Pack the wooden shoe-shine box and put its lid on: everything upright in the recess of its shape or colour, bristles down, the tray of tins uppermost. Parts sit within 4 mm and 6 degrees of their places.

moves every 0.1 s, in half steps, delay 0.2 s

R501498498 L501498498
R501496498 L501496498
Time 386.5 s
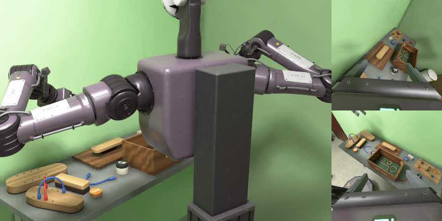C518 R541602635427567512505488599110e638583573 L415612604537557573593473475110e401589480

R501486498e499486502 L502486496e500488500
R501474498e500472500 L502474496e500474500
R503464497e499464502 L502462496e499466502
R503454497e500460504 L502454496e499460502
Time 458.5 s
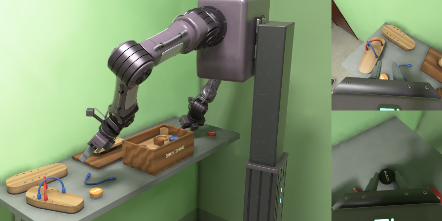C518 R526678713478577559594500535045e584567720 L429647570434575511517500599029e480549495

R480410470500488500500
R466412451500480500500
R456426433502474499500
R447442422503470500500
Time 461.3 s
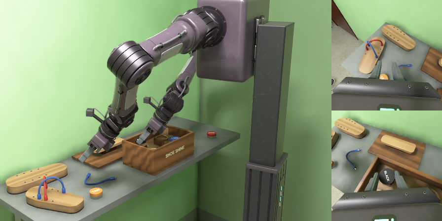C518 R474657635438577511517500599045e542576703 L429647570434575511517500599029e480549495

R503510500
R503508500
R503508500
R503508500
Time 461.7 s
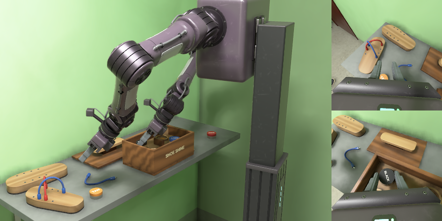C518 R474660635438578511517500599045e542576703 L429647570434575511517500599029e480549495

hold
hold
R503500500500500500510
R503500500500500500509
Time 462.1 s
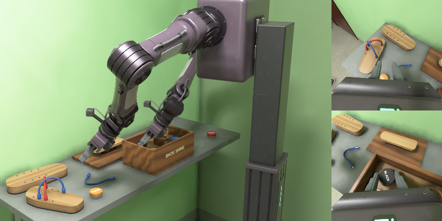C518 R474661635438578511517500599045e541576702 L429647570434575511517500599029e480549495

hold
hold
hold
hold
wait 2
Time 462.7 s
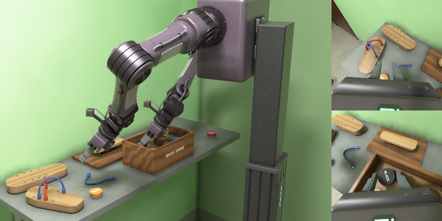C518 R474661635438578511517500599054e541576702 L429647570434575511517500599029e480549495

hold
hold
R502498503
hold
R504498502
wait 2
R505476504
R514454512498504501500
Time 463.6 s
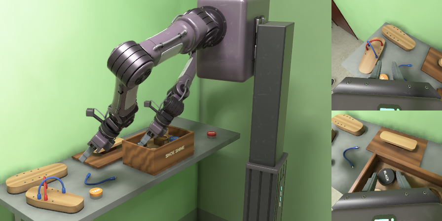C518 R475661635438578511517500599054e542576702 L429647570434575511517500599029e480549495

R535446534500516500500
R558446554500528500500
R574458570500534500500
R580474575500536500516
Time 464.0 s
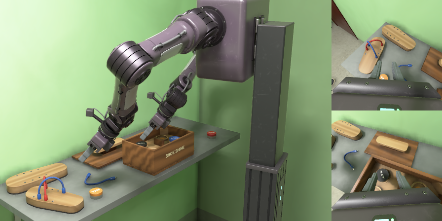C518 R480652640439578515525500597054e547575707 L429647570434575511517500599029e480549495

R583488575501538502500
R583498575501538502500
R582502576502538499500
R583506575502538499500
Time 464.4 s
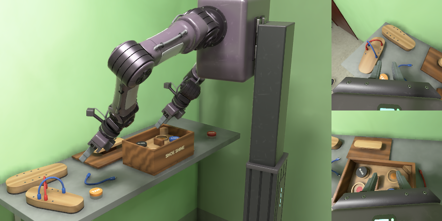C518 R497646656445578531550501586056e558569715 L429647570434575511517500599029e480549495

R588508575500540500500
R586510576500540500500
R586514576500538500500
R585516574502538499500
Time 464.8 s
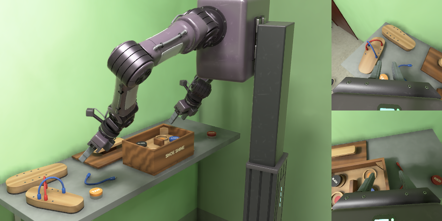C518 R515648673457578546573501568070e565561721 L429647570434575511517500599029e480549495

R585518571502538499500
R588522572500538500500
R585526571500536500500
R584534570500536500500
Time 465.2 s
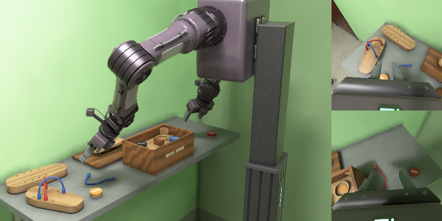C518 R531651687470578555588500547070e575555724 L429647570434575511517500599029e480549495

R580546565502534499500
R573556558502530499500
R553558541500522500500
R529554523500514500500
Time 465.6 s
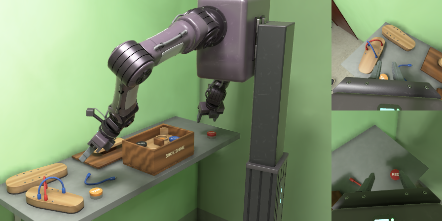C518 R551661704488578562598500518070e586552725 L429647570434575511517500599029e480549495

R514540509
R506524501
R500510497
hold
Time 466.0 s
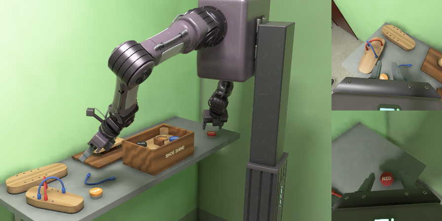C518 R557671709494578563600500509070e590558723 L429647570434575511517500599029e480549495

hold
hold
hold
R502514499
R502528496500500500465
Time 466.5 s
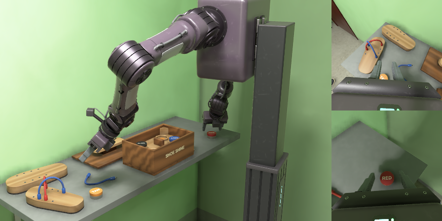C518 R557672709494578563600500510070e589559723 L429647570434575511517500599029e480549495

R502526496
R502518499
hold
R503502500
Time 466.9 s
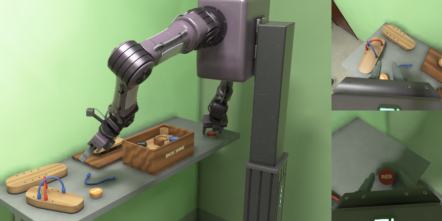C518 R557677709494578563600500509070e588562721 L429647570434575511517500599029e480549495

hold
hold
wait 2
R500476497
R498452494498498501500
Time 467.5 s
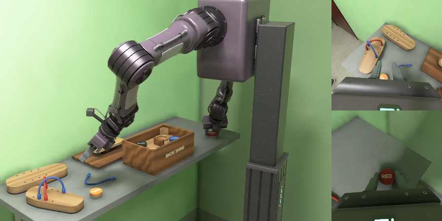C518 R557678709494578563600500510045e587563721 L429647570434575511517500599029e480549495

R487428482498494501500
R473412467501488502500
R460416450503482500500
R448430436502478499500
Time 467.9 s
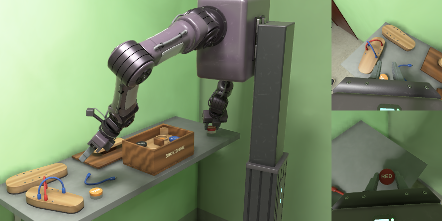C518 R555668707492578562599500512045e589557723 L429647570434575511517500599029e480549495

R440446425500474500500e473516497
R435460419500470500500e467536492
R431470414500468500500e458548487
R431478414500468500500e451552481
